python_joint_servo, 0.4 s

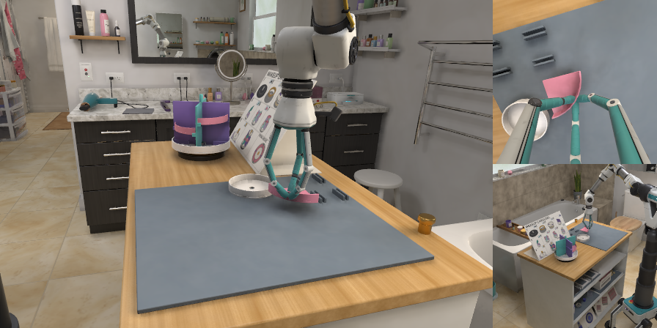R joints 23 112 -79 98 -66 37 -3, 200 -635 925, 0 0 -100, -94 35 0, 1, tips 0 -5 199, 6 5 200, -6 5 200. Torso joints 497. Base. Camera -497 -626 1219, 94 11 -32, 13 -99 3
arm.servo_j([0.408, 1.959, -1.378, 1.703, -1.160, 0.647, -0.059])
arm.gripper.move(0.001)
arm.move_thumb(0.000, -0.005, 0.199)
arm.move_index(0.006, 0.005, 0.200)
arm.move_middle(-0.006, 0.005, 0.200)
torso.move(0.497)
base.move(0.000, 0.000, 0.000)

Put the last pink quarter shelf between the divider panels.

arm.servo_j([0.337, 1.952, -1.194, 1.756, -1.241, 0.728, 0.262])
arm.gripper.move(0.005)
arm.move_thumb(0.000, 0.011, 0.192)
arm.move_index(-0.002, -0.007, 0.195)
arm.move_middle(0.003, -0.008, 0.195)
